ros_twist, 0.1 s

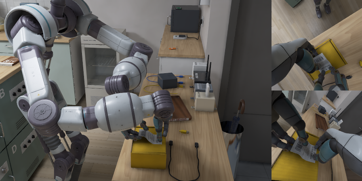R 699 -235 101, 1 0 -100, -5 100 0, 23, tips 21 36 153, 30 79 155, 6 80 154. L 614 -260 121, 77 14 -62, 60 15 78, 25, tips 21 -36 153, 30 -83 154, 5 -80 155. Base. Camera 931 -1297 820, -29 86 -42, 95 31 0

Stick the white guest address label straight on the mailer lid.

right_twist: {linear: {x: 0.000, y: 0.000, z: 0.000}, angular: {x: 0.00, y: 0.00, z: 0.00}}
right_gripper: {position: 0.026}
right_thumb: {thumb_x: 0.000, thumb_y: 0.000, thumb_z: 0.000}
right_index: {index_x: 0.000, index_y: 0.000, index_z: 0.000}
right_middle: {middle_x: 0.000, middle_y: 0.000, middle_z: 0.000}
left_twist: {linear: {x: 0.000, y: 0.000, z: 0.000}, angular: {x: 0.00, y: 0.00, z: 0.00}}
left_gripper: {position: 0.026}
left_thumb: {thumb_x: 0.000, thumb_y: -0.006, thumb_z: 0.010}
left_index: {index_x: -0.010, index_y: 0.015, index_z: 0.009}
left_middle: {middle_x: 0.000, middle_y: 0.000, middle_z: 0.000}
cmd_vel: {linear: {x: 0.000, y: 0.000}, angular: {z: 0.00}}
